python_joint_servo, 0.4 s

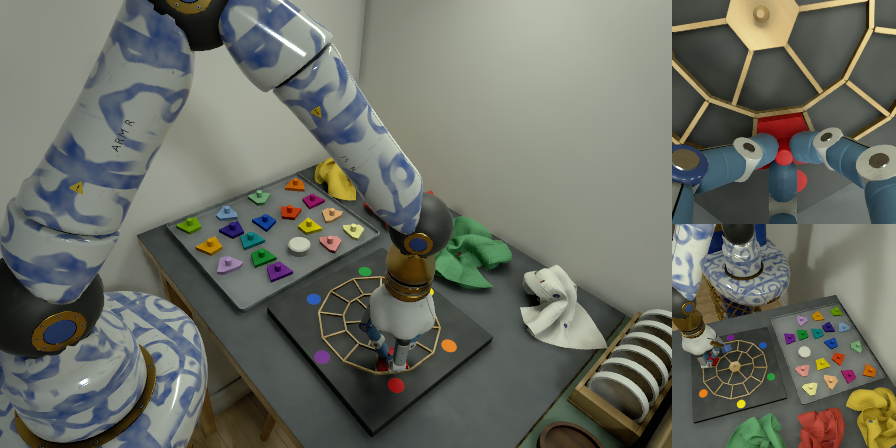R joints 14 31 -36 117 28 40 18, 357 -281 41, 1 0 -100, 6 -100 0, 7, tips 0 -13 145, 12 6 145, -8 4 144. Torso joints 483. Base. Camera -47 -406 611, 67 40 -62, 55 -83 6
arm.servo_j([0.245, 0.541, -0.625, 2.036, 0.497, 0.704, 0.322])
arm.gripper.move(0.007)
arm.move_thumb(0.000, -0.013, 0.145)
arm.move_index(0.012, 0.006, 0.145)
arm.move_middle(-0.008, 0.004, 0.144)
torso.move(0.483)
base.move(0.000, 0.000, 0.000)

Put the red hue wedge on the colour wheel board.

arm.servo_j([0.251, 0.548, -0.618, 2.037, 0.505, 0.695, 0.315])
arm.gripper.move(0.000)
arm.move_thumb(0.000, -0.009, 0.143)
arm.move_index(0.008, 0.001, 0.142)
arm.move_middle(-0.007, 0.002, 0.143)
